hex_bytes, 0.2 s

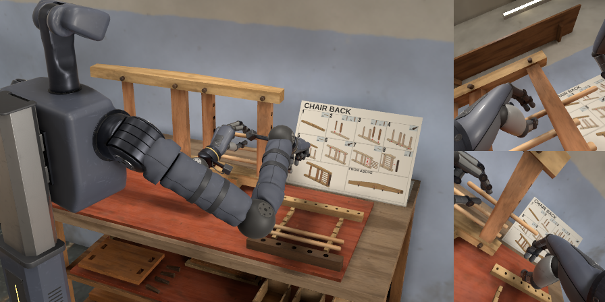R 194 819 1589, 11 96 24, 41 -27 87, 22, tips 14 28 124, 23 65 125, 7 65 125, -10 41 66, -21 39 59. L 51 781 1721, 65 33 68, -14 94 -31, 20, tips 15 -30 124, 24 -64 125, 7 -64 125, -10 -40 66, -22 -40 59. Base. Camera 1000, 0 43 90, 100 1 0

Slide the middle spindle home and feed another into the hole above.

69365988B93D8067E6C498008008008008008008008008008008008008008008008397E1880800800800CA6800800800800800800800800800800800800800800800800800800
